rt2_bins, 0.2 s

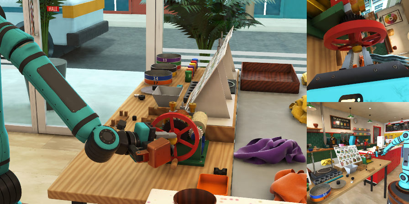R 674 -63 889, 82 56 -14, 18 -2 98, 26. Base. Camera 775 -1351 1414, -11 95 -30, 99 12 1

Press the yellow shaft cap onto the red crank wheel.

0 128 128 128 128 128 128 254 128 128 128
